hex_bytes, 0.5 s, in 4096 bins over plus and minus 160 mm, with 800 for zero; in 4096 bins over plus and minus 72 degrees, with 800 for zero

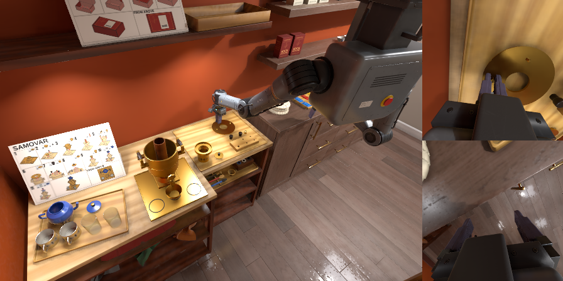R 732 824 1185, -4 99 15, 98 0 21, 94. L 77 923 1226, 1 100 0, 60 0 -80, 10. Base. Camera 1732, 2 67 74, 100 -3 0

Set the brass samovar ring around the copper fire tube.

8008008008008008000005D58927FD8078085BEFEC800800800
